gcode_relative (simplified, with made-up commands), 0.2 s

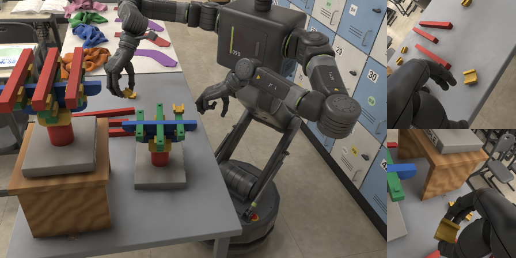R 529 -180 1005, 0 21 -98, 100 -2 0, 29, tips 15 23 124, 24 67 126, 6 67 125, -10 43 56, -22 41 51. L 302 27 913, 0 1 -100, -42 91 0, 58, tips 15 -10 124, 24 -83 126, 6 -83 125, -10 -40 66, -21 -39 59. Base. Camera 1124 593 1571, -63 -50 -60, -65 76 5

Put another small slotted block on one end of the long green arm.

T1 G91 G1 X15.1 Y42.1 Z13.0 A0.1 B-0.1 C-6.4 S14.1
T2 G91 G1 X0.4 Y0.3 Z-0.1 A0.0 B0.0 C0.0 S57.9
